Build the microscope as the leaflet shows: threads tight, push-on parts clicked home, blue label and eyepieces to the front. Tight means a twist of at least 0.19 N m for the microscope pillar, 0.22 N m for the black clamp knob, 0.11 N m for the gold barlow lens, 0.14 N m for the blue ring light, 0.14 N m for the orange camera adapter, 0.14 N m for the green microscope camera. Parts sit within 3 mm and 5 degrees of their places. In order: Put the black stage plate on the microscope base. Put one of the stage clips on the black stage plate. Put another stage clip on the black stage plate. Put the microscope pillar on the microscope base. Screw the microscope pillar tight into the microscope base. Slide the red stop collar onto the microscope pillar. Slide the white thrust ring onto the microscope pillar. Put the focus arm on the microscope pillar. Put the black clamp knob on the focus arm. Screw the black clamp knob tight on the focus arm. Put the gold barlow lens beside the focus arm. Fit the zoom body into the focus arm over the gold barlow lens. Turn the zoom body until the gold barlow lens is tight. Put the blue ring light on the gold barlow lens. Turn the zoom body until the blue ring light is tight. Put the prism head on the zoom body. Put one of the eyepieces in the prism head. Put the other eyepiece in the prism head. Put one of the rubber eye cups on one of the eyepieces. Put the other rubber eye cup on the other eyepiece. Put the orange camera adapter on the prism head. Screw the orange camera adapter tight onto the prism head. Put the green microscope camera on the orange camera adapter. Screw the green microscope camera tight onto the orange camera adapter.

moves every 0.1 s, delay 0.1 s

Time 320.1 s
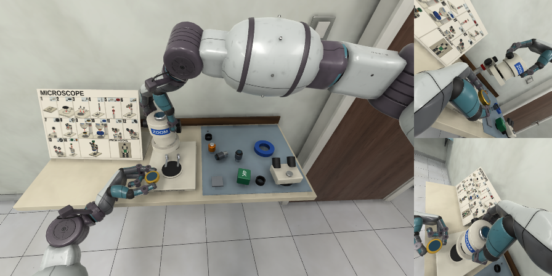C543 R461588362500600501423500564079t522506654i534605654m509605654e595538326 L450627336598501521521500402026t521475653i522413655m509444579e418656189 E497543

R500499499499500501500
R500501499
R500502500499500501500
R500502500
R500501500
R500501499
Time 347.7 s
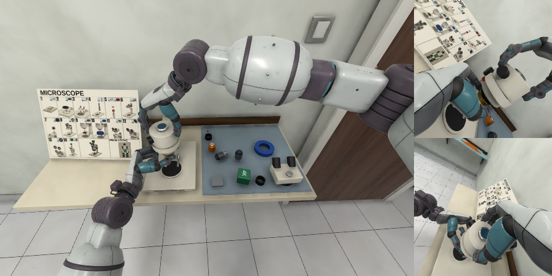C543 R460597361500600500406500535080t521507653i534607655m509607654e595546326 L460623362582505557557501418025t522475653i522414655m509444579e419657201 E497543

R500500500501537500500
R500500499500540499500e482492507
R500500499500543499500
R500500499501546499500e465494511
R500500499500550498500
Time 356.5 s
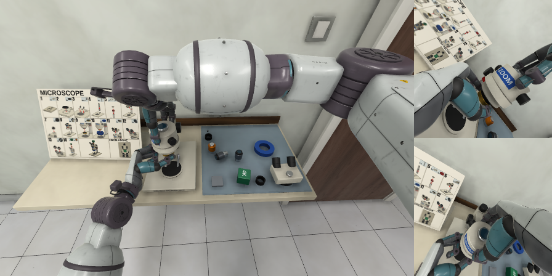C543 R461597361498600500525501597080t521507654i534607655m509607655e573542333 L460623362582505557557501418025t522475653i522414654m509444579e419657201 E497543

R498498498500547498500e447443500
R499499499499529498500e465463498 Le502504501
R499499500499511499500e484480498
hold
hold
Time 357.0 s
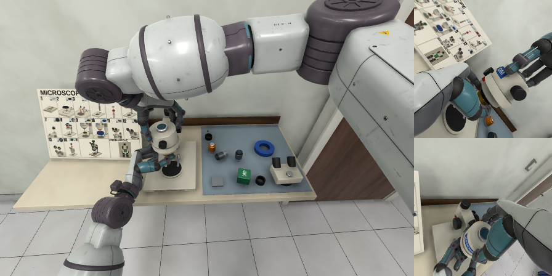C543 R460597361500600501572500570080t522507654i534607655m509607655e553522333 L460623362582504557557501418025t522474653i523413655m509444579e419657201 E497543

hold
Rt501518499m500490499
R500498500499499500500t501509500i499495500m500495500e500494500
R500497500499498500500t500499500i501500500m501500500e500487498 Le500499500
R499496500500496500500i500501500m500501500e500484497
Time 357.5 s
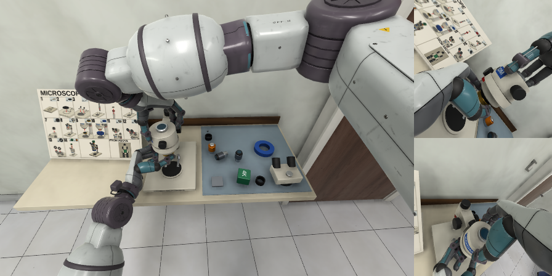C543 R460597361500600500571500571081t523506654i534607655m508608655e552521333 L460623362582505557557501418025t522474653i522413655m509444579e419657201 E497543

R499495499500493501500i500501500e504485497
R500494499500488501500t499500500m500501500e510487497
R501493500500482500500t500499500i500501500m500501500e517489497
R501493501499469500500t500494500i500506500m500505500e530490496
R500493501499456500500t499492500i499509500m500508500e545499496
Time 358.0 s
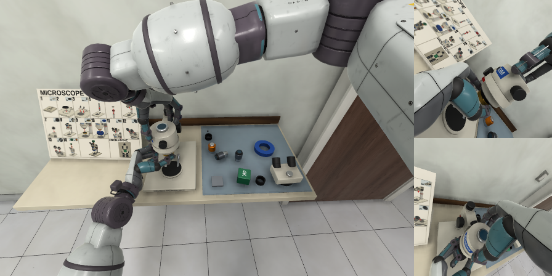C543 R460594361501600500552500586085t522504654i534610655m508610655e556513331 L460623362582505557557501418025t521474653i523413655m509444579e419657201 E497543

R501496501500450501500t499495500i499507500e554508495
R502499501500450501500i500502500m501503500e557508492
R502501501500451501500
R500500500499452501500i500499500e548511490
R500499501499456502500
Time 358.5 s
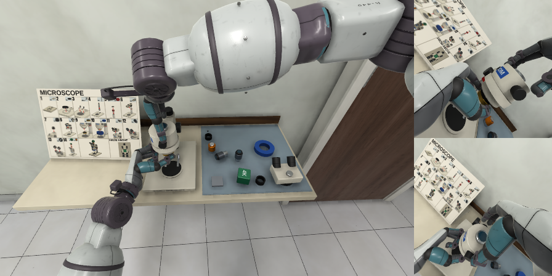C543 R460592361502600500464500593099t522498654i534617655m509618655e580515328 L460622362582505557557501418025t522474653i523413655m509444579e419657201 E497543

R501500501499461502500e530509492
R501501501499464502500
R500500501499466501500
R500500501499468501500
R500500501498468501500
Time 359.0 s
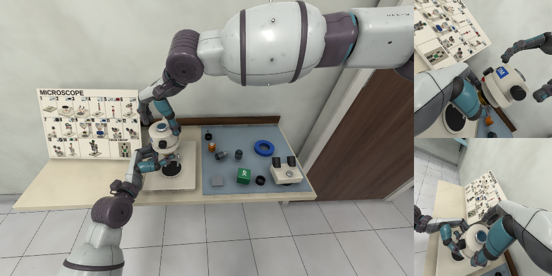C543 R460592361501600501412501547099t522498654i534617655m509618655e593519325 L460622362582505557557501418025t521474653i523413655m509444579e419657201 E497543

R500501500498468501500e500540505
R500501500498467501500e494557507
R500502500498466500500e483567508
R500503499499461499500e470568508
R500503499499455499500e459549509
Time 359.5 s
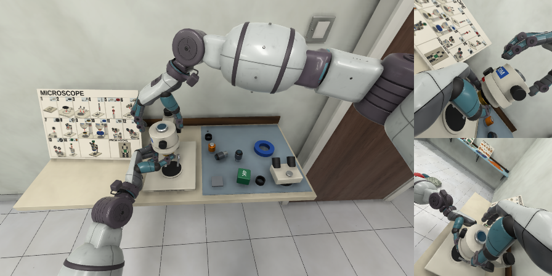C543 R460592361500600501401500487099t522498654i534617655m509618655e591543328 L460623362582505557557501418025t521474653i522413655m509444579e419657201 E497543

R500509499498452499500
R500514499498452499500
R499512499499466499500e463503507
R499506500499485498500
hold
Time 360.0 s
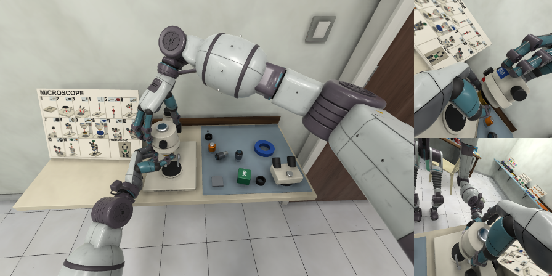C543 R460596361499600500435499424099t522498654i534617655m509618655e571558332 L460623362582505557557501418025t521474653i523413655m509444579e420657201 E497543

R501500499500500499500
hold
hold
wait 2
R500501500
R500502500
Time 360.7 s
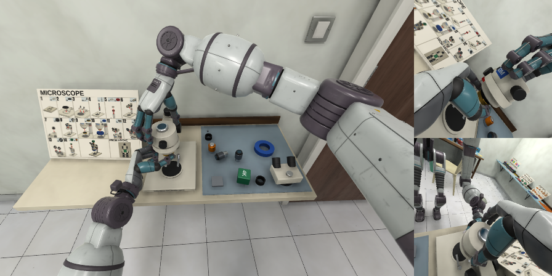C543 R460596361500600500436500423099t522498654i534617655m509618655e569557332 L460623362582505557557501418025t521474653i523413655m509444579e419657201 E497543

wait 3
Ri500498500m500498500
Rt500502500i500496500m500496500
Ri500496500m500496500
Ri500496500m500495500
Rt500502499i500496500m500495500
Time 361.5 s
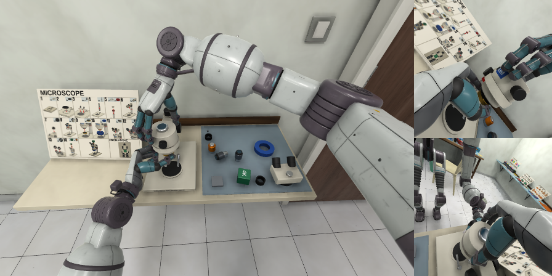C543 R460597361500600500436500423093t522500654i534613655m509614655e569557332 L460623362582505557557501418025t521474653i523413655m509444579e419657201 E497543

Ri500496500m500495500
Rt500502500i500496500m500495500
Rt500505500i500496500m500495500
Ri500496500m500495500
Rt500499500i500501500m500500499
Rt500505500i500498500m500497499
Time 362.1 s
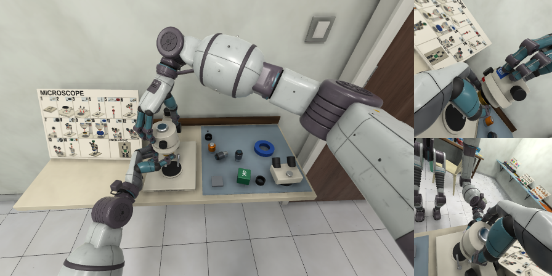C543 R460597361500600500436500423084t522503653i534607655m509607654e569557332 L460623362582505557557501418025t521474653i523413655m509444579e419657201 E497543

Rt500513501i500494500m500494499
Rt500520500i499491500m499490499
hold
R500500500500502500500t500520500i499490500m500489499
R500500500500507500500
R500500500500518500500
R500500501500534500500t502519500e534500493
R501500501500544501500
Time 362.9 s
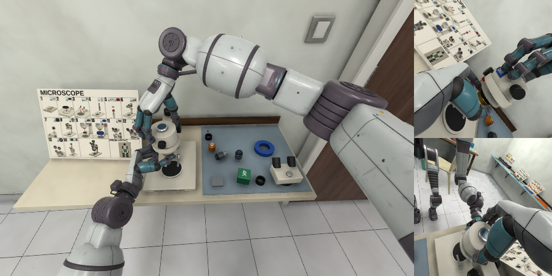C543 R460597361501600500427501432080t521505653i534605655m510606654e573558331 L460623362582505557557501418025t521474653i523413655m509444579e419657201 E497543

R501500501501545501500e544486490
R501500500501542501500
R500500500501540501500e530480492
R501500500501537501500
R501500500501536500500e515475496
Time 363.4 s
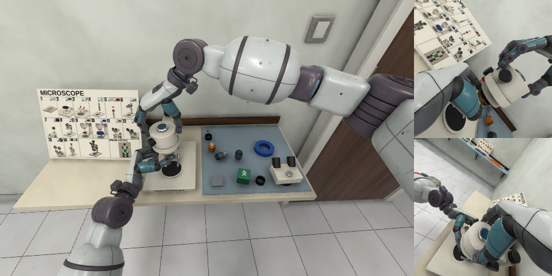C543 R460597361501600500400501504080t521505653i534605655m509606654e592551327 L460623362582505556556501417025t522474653i522413655m509444579e419657201 E497543

R501500500500536500500
R500500499501536500500t503520500e499483501
R500500499501536500500
R500500499500538499500
R500500499500542499500e475493509
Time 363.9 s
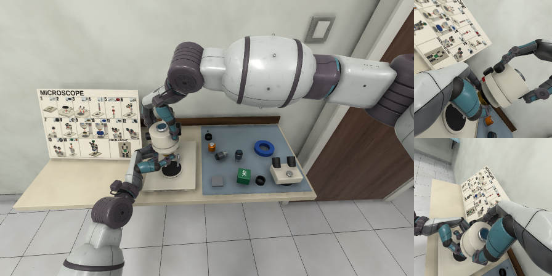C543 R460597361499600500424499565080t521505654i534605655m509606654e595543326 L460623362582505557557501418025t522474653i522413655m509444579e419657201 E497543

R499500498500545499500
R499500498500549498500e456495513 L500499500
R499500498500552498500
R498500497500553498500t504519500e443495512
R498500497500552498500e441473509
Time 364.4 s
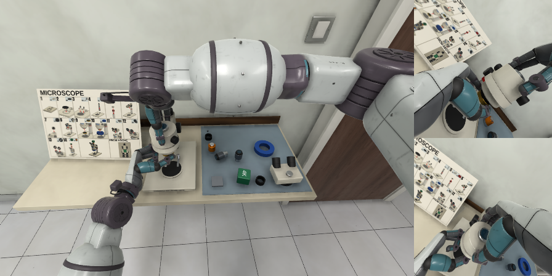C543 R460597361498600500499500600080t521505654i534606655m509606655e578542332 L460623362582505557557501418025t521474653i522413654m509444579e419657201 E497543

R498500497499552498500e441448504
R499499497499544498500e448448500
R499499498499525498500e468466498 Le502502501
R500499498499509498500
Re495493499
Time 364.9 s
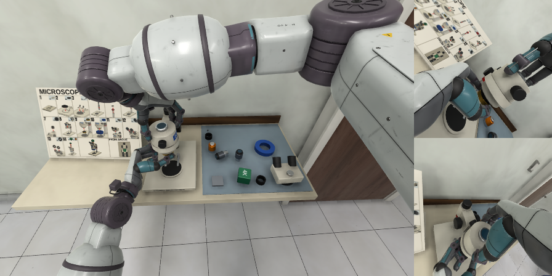C543 R461596361499600501570500571080t522506654i534606655m510607655e554522333 L460622362582504557557501418025t522474653i523413655m509444579e420657201 E497543

hold
hold
R499499499499499500500t500516500i499492500m499490499e500494500
R499498499500498500500t500506500i500496500m500496500e500486498 Le500499500
R500496499500496500500t500499500i501500500m501500500e501484497
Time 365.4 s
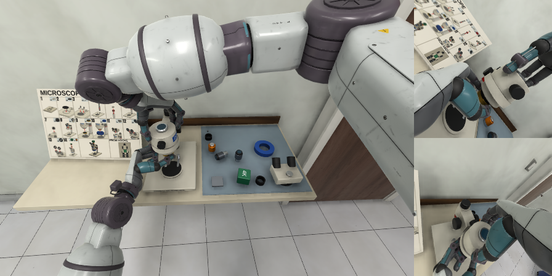C543 R460597361500600500571500570080t524506654i534606655m509606655e552521333 L460623362582505557557501418025t521474653i522413655m509444579e419657201 E497543

R499495499500493500500i500501500m501501500e504485497
R500493499500488500500t499499500e510486497
R500492500499482501500i499500500m500501500e517488497
R500493500499471501500t500498500i500502500m500502500e529490496
R500493501500460500500t499494500i500507500m500507500e542498496
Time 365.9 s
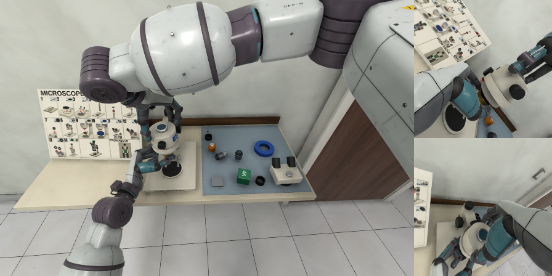C543 R460595361500600500557500582084t524504654i534609655m510609655e556514332 L460623362582504557557501418025t522474653i522413655m509444579e419657201 E497543

R501495501500455500500t498494500i500509500m499510500
R501498501500454501500t498497500i500506500m499507500
R501500501499454501500m500502500e549509492
R501500501499454501500e547507490
R501500501500457502500
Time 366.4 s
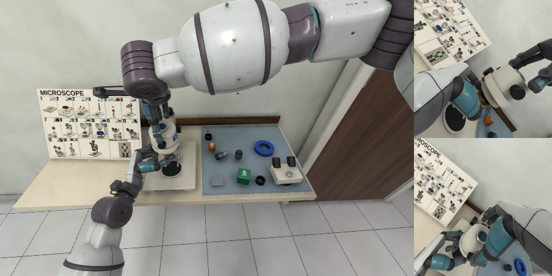C543 R460593361502600500480500598099t522498654i534617655m509618655e578515329 L460623362582505557557501418025t521474653i522413655m509444579e419657201 E497543

R501501500499459502500e533511492
R501504501499462501500
R501509502499466501500
R501515501499470501500e511519500
R500509501499480502500e506512500
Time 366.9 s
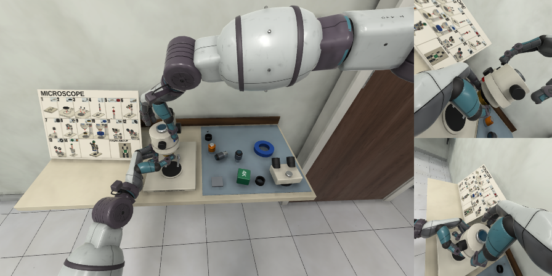C543 R460595361502600501419501558099t522498654i534617655m509618655e593520326 L460623362582505557557501418025t521474653i522413655m509444579e419657201 E497543

R500504501499492501500
R500500500
hold
hold
hold
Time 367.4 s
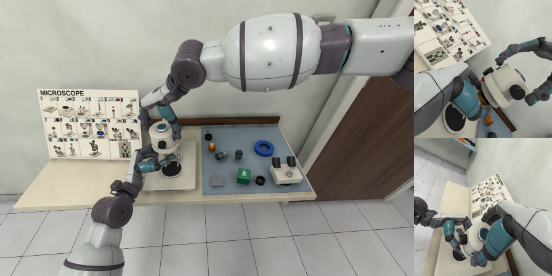C543 R460597361500600500410500543099t522498654i534617655m509618655e594523325 L460623362582505557557501418025t522474653i523413655m509444579e419657201 E497543

Rt499501500i500498500m500498500
Rt499503500i500497500m500496500
Ri500497500
Ri500497500m500496500
Rt500502500i500497500m500496500
Ri500497500m500495500
Rt500502500i500496500m500495500
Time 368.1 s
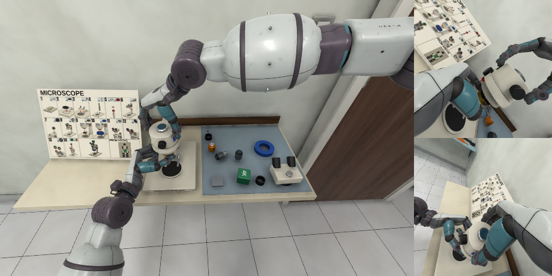C543 R460597361500600500410500543090t521502654i534613655m509612655e594523325 L460623362582505557557501418025t522474653i523413655m509444579e419657201 E497543

Rm500495500
Rt500502500i500496500m500495500
Rt500497500i500496500m500500499
R500500500500502500500
R500500500500508500500i500496500
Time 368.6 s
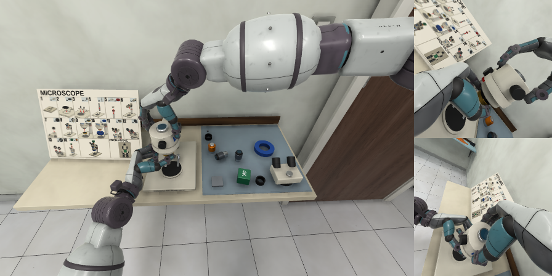C543 R460597361500600500410500543085t521501654i534607655m509607655e594523325 L460623362582505557557501418025t521474653i523413655m509444579e419657201 E497543

R501500500500516500500t500501500i500500499m500498500e499499501
R501500499500526500500t500509501i499497500m500495500 Lt503482496
R501500500500533500500t501517501i499493500m499491499
R500500499501537500500t501518500i499491500m499491499
R499500499501542500500i499491500m499490499
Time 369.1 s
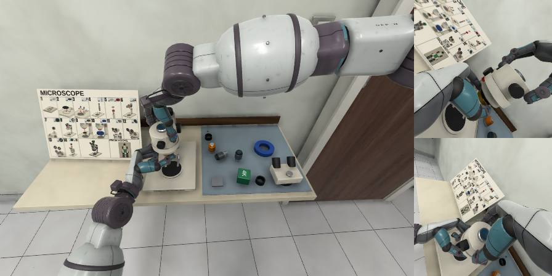C543 R460597361500600499436501577081t521504654i534605655m509605654e592522326 L460623362582505557557501418025t522474653i523413655m509444579e419657201 E497543

R499500499501546499500m500490499e462495511
R499500498501548499500e453492511 Le499497499
R499499498501550499500 L500499500
R500499497500550499500e447500510
R499499497500542498500
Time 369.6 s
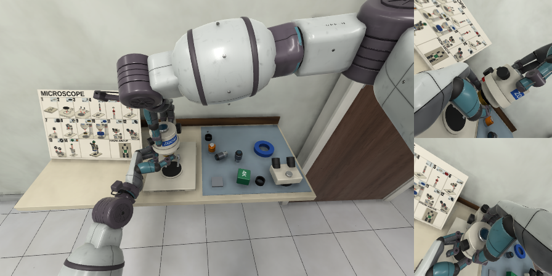C543 R461598361498600500519501598080t520505654i534606655m509606655e573521331 L460624362582505557557501418025t522474653i522413654m509444579e419657201 E497543

R499499497500523498500
R499499498500508498500
hold
hold
hold
